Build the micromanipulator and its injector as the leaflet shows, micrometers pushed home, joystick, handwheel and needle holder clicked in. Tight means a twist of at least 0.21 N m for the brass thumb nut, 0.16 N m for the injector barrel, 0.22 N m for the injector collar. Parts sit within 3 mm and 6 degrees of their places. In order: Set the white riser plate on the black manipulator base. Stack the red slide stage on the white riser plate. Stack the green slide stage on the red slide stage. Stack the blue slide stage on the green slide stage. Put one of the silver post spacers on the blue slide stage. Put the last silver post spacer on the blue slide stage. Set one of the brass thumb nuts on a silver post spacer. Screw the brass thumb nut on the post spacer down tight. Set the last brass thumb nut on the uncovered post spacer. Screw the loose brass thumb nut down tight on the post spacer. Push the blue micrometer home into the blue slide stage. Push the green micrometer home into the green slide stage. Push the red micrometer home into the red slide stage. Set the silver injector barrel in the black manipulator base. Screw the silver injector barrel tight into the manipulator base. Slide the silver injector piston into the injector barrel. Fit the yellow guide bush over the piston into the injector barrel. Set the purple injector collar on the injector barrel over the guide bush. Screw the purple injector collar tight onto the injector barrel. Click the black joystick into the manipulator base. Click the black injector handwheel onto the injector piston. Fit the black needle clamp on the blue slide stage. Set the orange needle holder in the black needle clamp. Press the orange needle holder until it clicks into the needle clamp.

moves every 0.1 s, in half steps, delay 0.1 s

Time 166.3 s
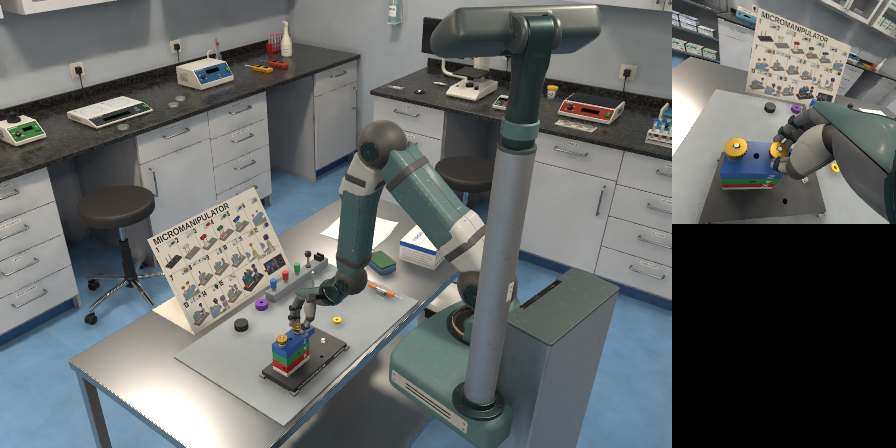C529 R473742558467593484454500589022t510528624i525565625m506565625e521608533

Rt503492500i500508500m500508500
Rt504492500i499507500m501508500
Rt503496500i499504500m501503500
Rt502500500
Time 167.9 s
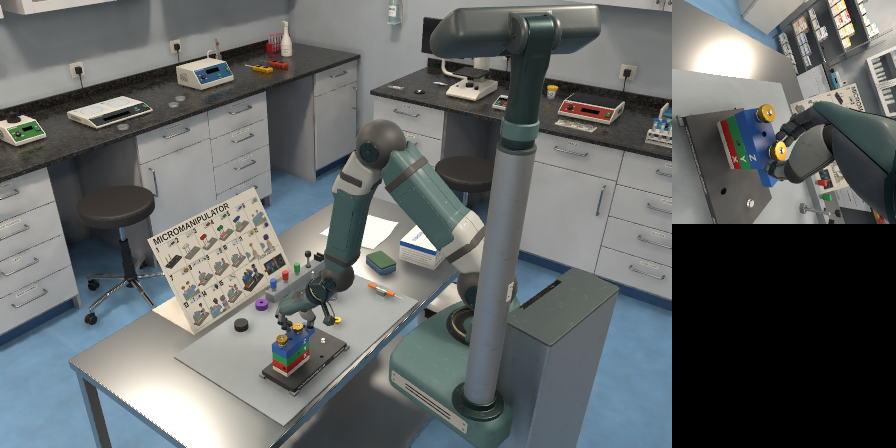C529 R473742558506595529402500519034t515522624i524572625m506571625e520605528

hold
Rt500504501i500495500m500495500
hold
R500500500t500504500i500495500m500495500
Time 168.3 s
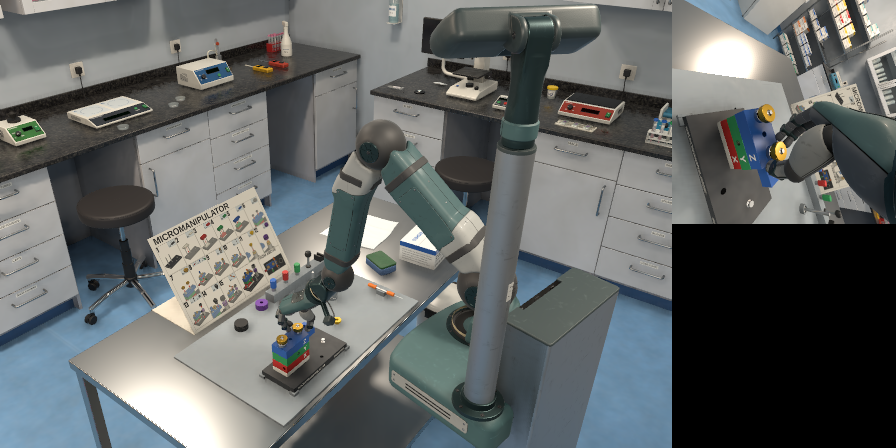C529 R473742558506595529402500519027t515525625i524567625m506567625e520605528

Rt500506500i500495500m500495500
Rt500506500i500495500m500495500
Rt500502500i500494500m500499500
Rt501512496i499494498m500494497
Rt503524491i498489496m499489495
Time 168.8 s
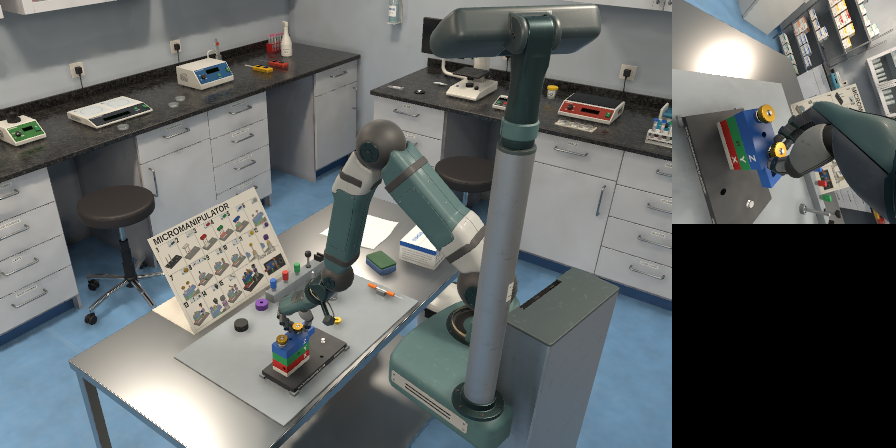C529 R473742558506595529402500519021t515528625i524564626m506565626e520605527

Rt504533485i497484493m499484492
Rt504532487
R500498500497506503500i497483494m500484493
R499498502490516504500
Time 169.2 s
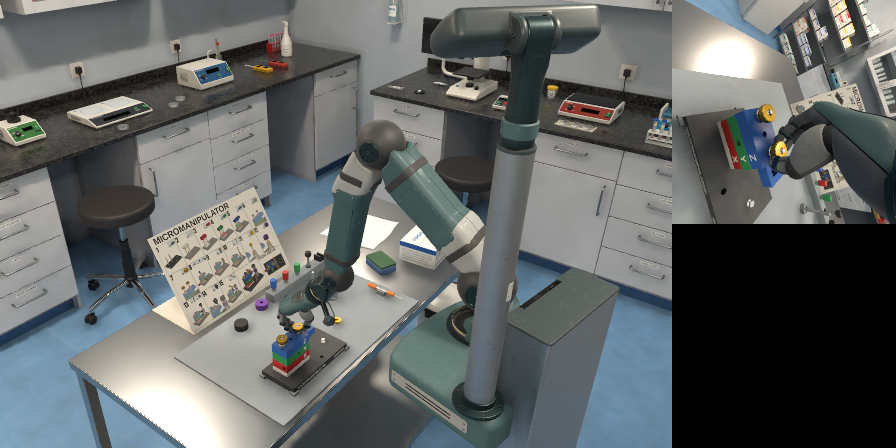C529 R473742558506596527402499522019t514530624i523563625m507563625e519606528

R501498503483522504500t505532486m499484493
R501498503481524505500
R500498504482526506500
R502498505482526506500t509532486
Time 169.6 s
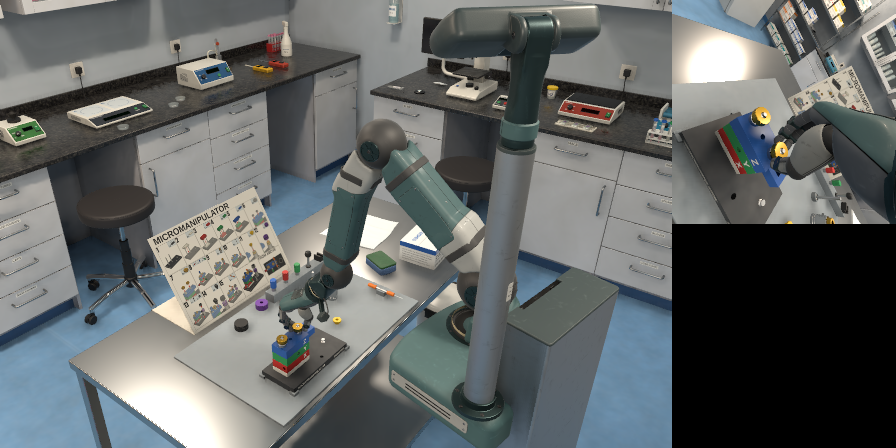C529 R473742558506599513408500539018t510530624i523562625m506564625e520605528

R502498505483526508500
R502498505483526508500
R502498505485526509500t512533486
R504498506485526509500
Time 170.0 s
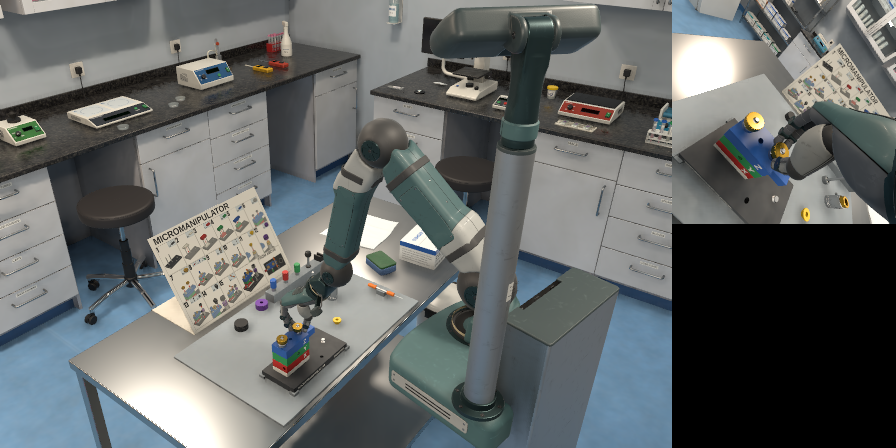C529 R473742557501600503415500553017t514530624i523561625m506564625e521605529

R506498507485528511500
R506498507485528511500
R506500507486526512500
R508500508486526512500i498488495m499481492
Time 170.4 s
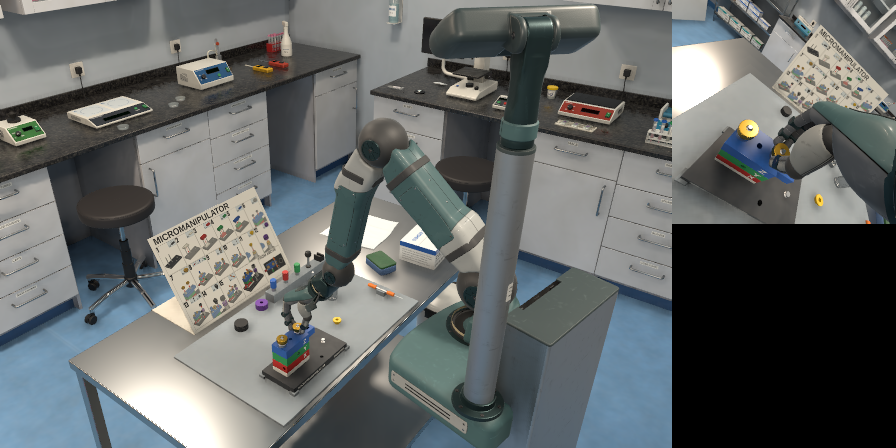C529 R473742557493600493426500567017t513531624i523560625m506565625e521605530

R508500508486528513500
R508500508487528514500
R509500508487526514500
R509500508487526514500
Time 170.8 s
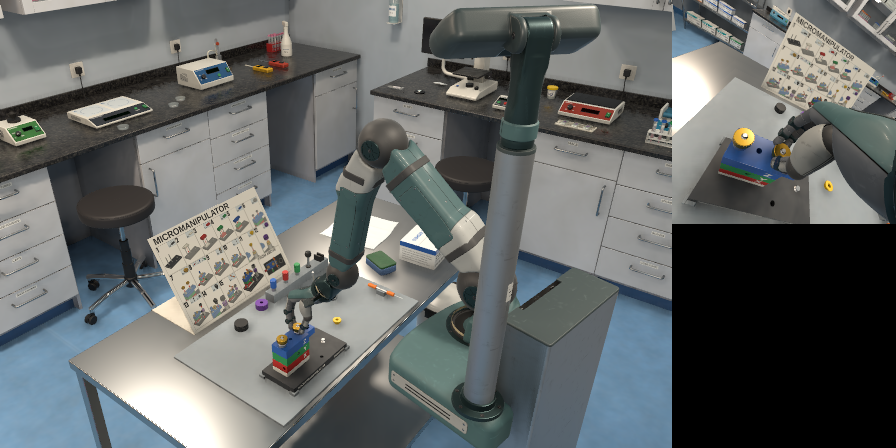C529 R473742557482597487439499580017t511531623i523559624m506566626e521606531

R510502507489526517500
R510502507489526517500t513532487m499479491
R510502507490522513500
Rt515531487
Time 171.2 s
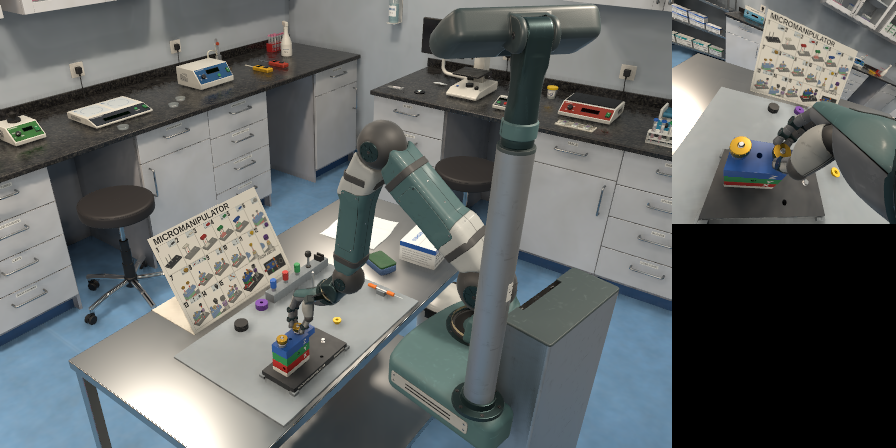C529 R473742558468593483453500589017t509531623i524560625m505566626e520607532

hold
Rt516531487
R506500507
Rt509516495i498494498m500489496
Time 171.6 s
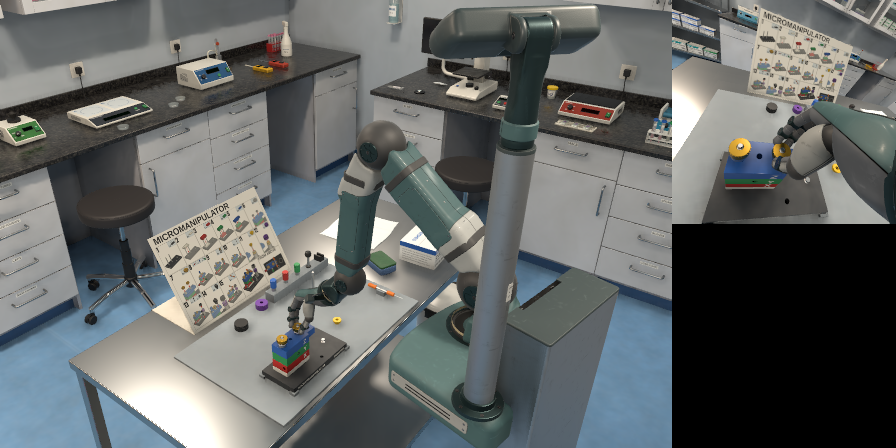C529 R473742558468593483454500589017t510531623i524560625m505566626e520607532

Rt499500500i500499500m500499500
Rt499498500i500502500m500502500
Rt500496500i500504500m500504500
Rt502492500i500509500m500508500
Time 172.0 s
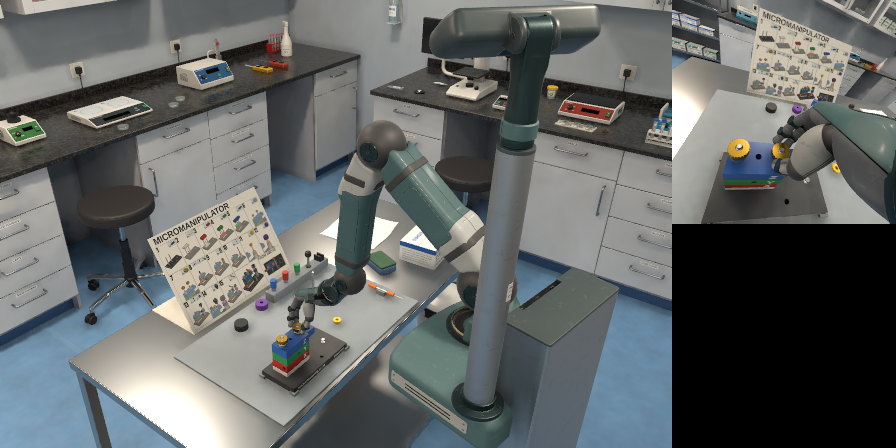C529 R473742558467593483454500589023t509528624i525564625m505568626e521607532

Rt505492501i499509500m501504500
Rt505496501m501501500
Ri499502500
R500500500509488495500
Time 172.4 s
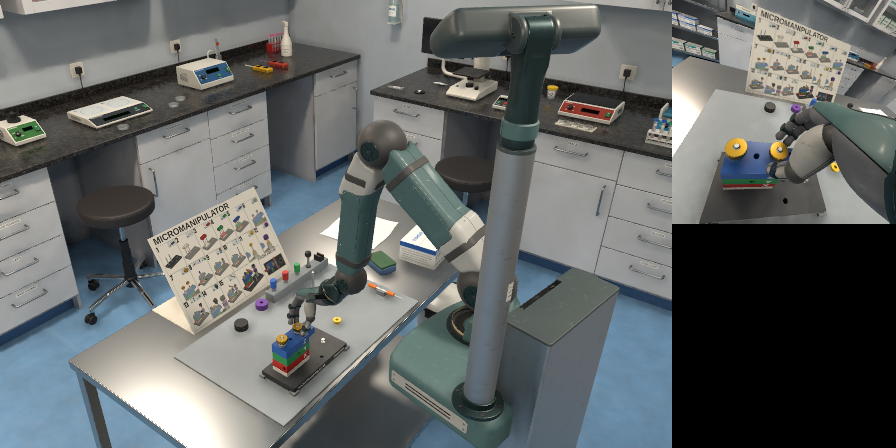C529 R474742558468593483454500589036t514522624i524572625m506572626e521607533

R496498498522468483500t501501500
R493498495532450475500
R494498493538440471500
R494500493539438469500
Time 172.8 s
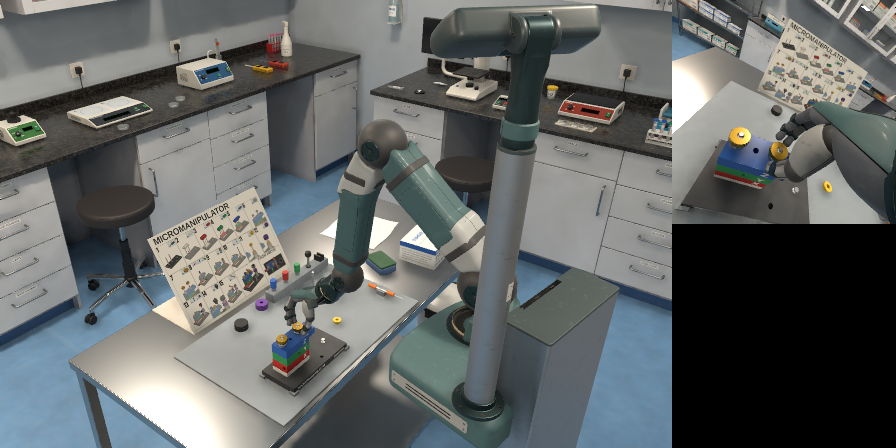C529 R473742558486599496429493570035t515522624i524572625m506572626e521606531

R495500491539436469500
R497500492538438471500
R497500492538440473500
R498502495528454479500
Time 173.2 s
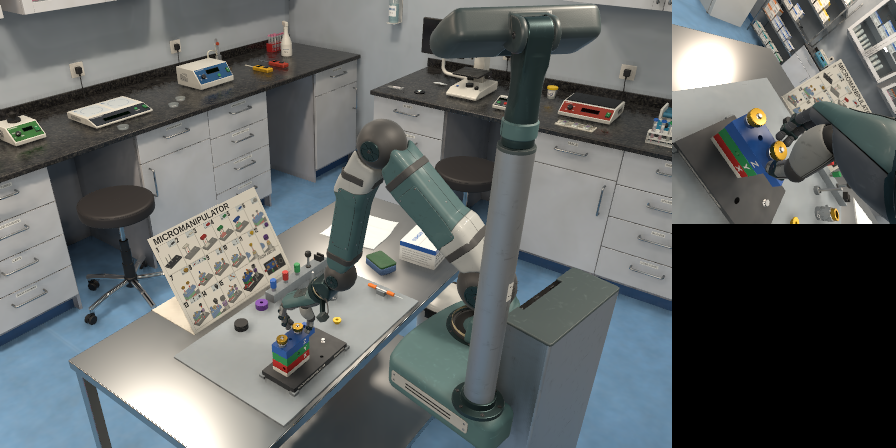C529 R473742558505597525403498525034t515522624i524572625m506572626e520605528

R499502497515476489500
hold
hold
Rt500505500i500495500m500494499
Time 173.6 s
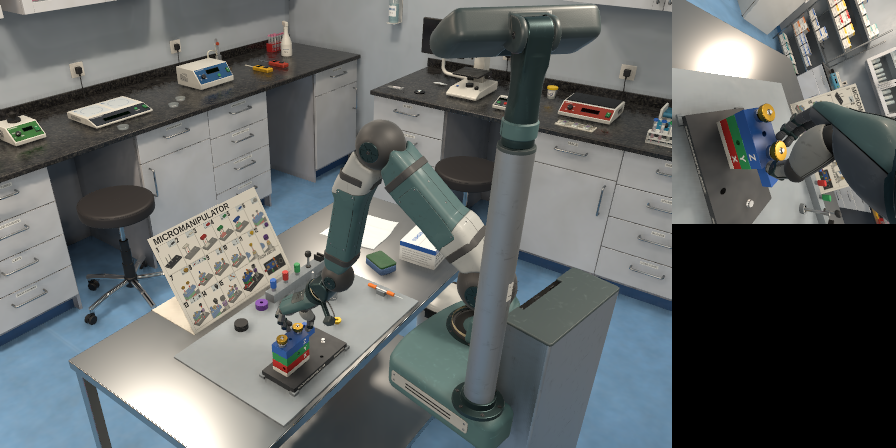C529 R473742558506595529402500519034t515522624i524572625m506572626e519606528

hold
Rt500505500i500495500m500494500
Rt500505500i500495500m500495500
Rt500504500i500495500m500495500
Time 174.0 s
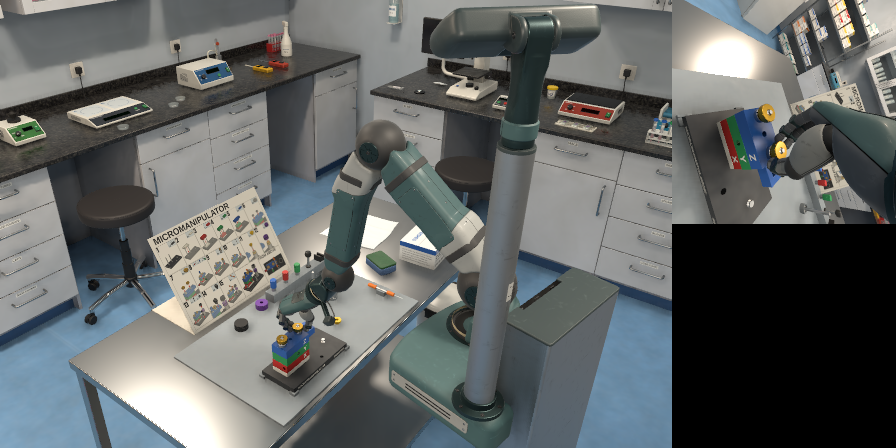C529 R473742558506596529402500519023t515528625i524566625m506566626e519606528

Rt500501500i500499500m500499500
R501500498t501513496i499495498m500494497
Rt503525491i498489496m499489495
R500500500497502501500t504532486i498484494m499484492
R500498500492510503500m499485493
R499498502485518505500t505531487i498483494m500484493
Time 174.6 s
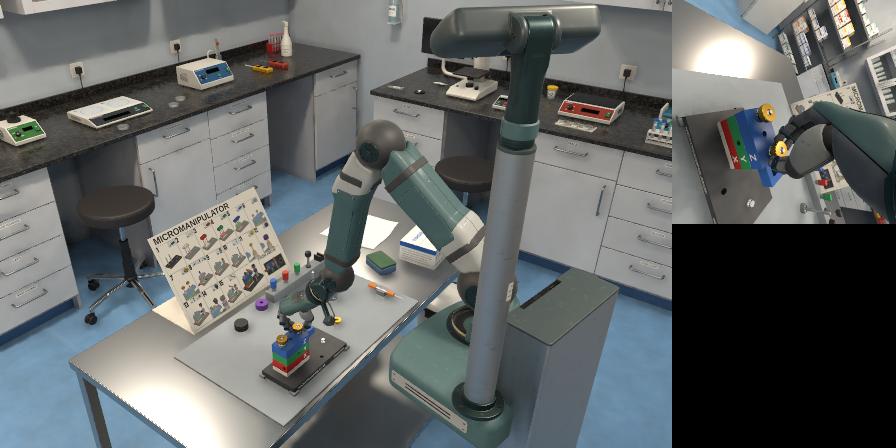C529 R473742558506596527403500522018t514531624i524564625m506564625e520606528

R498496504482524506500
R498496504482526506500i497484495
R501498503482526506500
R501496503482526507500t508532486i497486495m498484493
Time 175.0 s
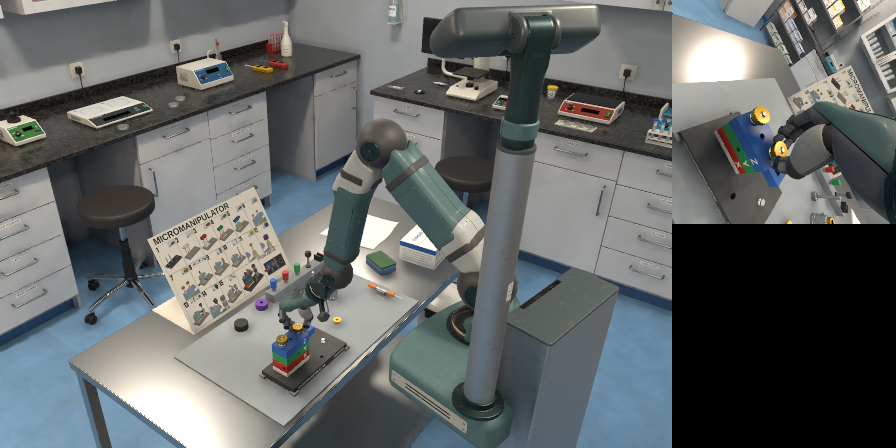C529 R473742558505599513408500539018t511530624i525563625m508564625e520605528

R501498503483526508500
R500498504483526508500t511532487
R502496505483528508500
R502496505485528511500t514532486m499483493
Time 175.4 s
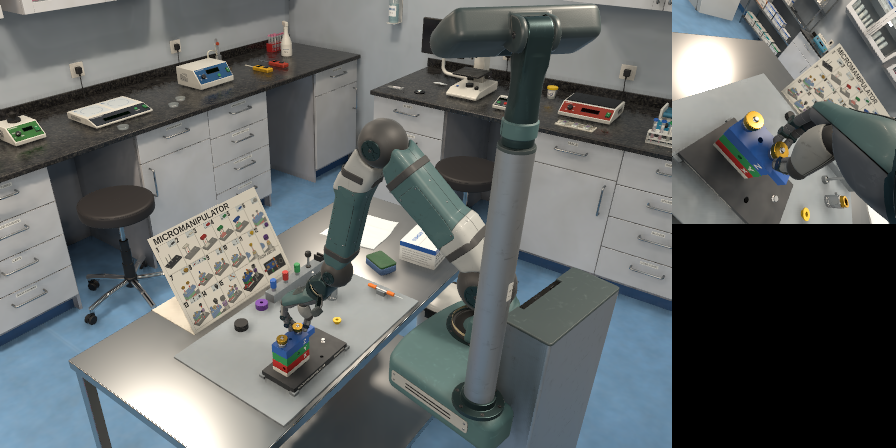C529 R473742558502600503415500553017t508531624i525562625m507564625e521605529

R502498505486528512500
R504498506486528512500t516532486
R504498506486528512500
R504498506486526513500
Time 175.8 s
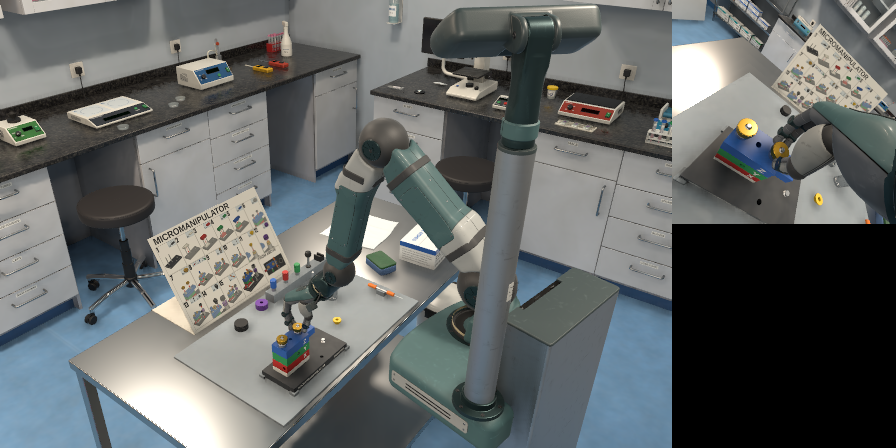C529 R473742558493600493427500568017t514531624i525561625m507565625e521605530

R506500507487526514500i497488495m498481491
R507500505487526514500
R507500505487526516500
R508500508487528516500
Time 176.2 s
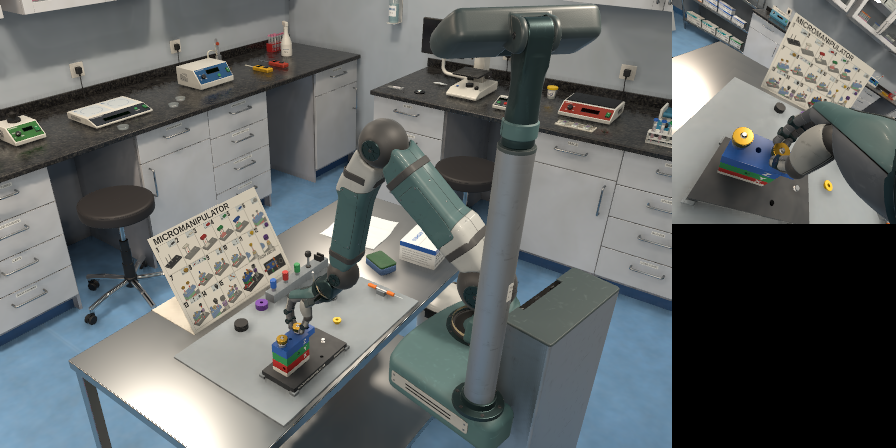C529 R473742557481597487440499580017t513531624i524560624m507567625e521606531

R509500508489526517500
R509502508489524515500
R508500508492516509500t513531486m498478491
R508500508496508505500
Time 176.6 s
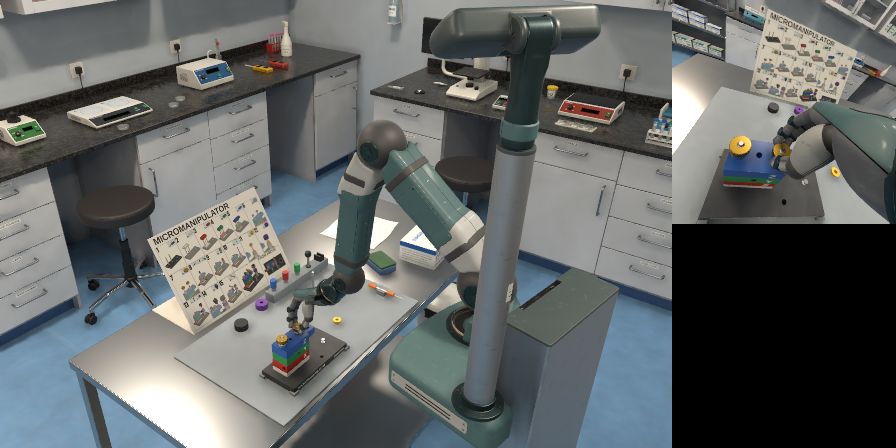C529 R473742558468593483453500588017t512531624i525560624m506567625e520607532

R506500507
Rt514531486m500480491
Rt511524491i497491497m501484494
Rt503508498i499497499m500494498
